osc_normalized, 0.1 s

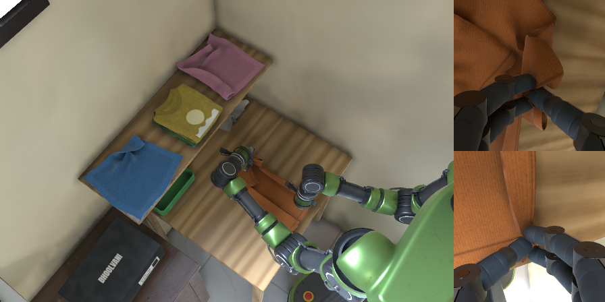R 395 9 843, 11 -37 -92, 27 -88 39, 0, tips 0 -6 145, 12 4 146, -12 5 147. L 636 99 894, 12 -40 -91, 35 -84 42, 0, tips 0 8 145, 12 -4 147, -12 -2 147. Base. Camera 60 567 2493, 37 -24 -90, -61 -79 -4

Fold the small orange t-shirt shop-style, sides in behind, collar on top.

[-0.004, 0.015, -0.008, -0.029, -0.003, 0.001, 1.00, 0.000, 0.000, 0.000, 0.000, 0.000, 0.000, 0.000, 0.000, 0.000, -0.008, 0.030, -0.034, -0.044, -0.005, 0.021, 1.00, 0.000, 0.000, 0.000, 0.000, 0.000, 0.000, 0.000, 0.000, 0.000, 0.000, 0.000, 0.000]
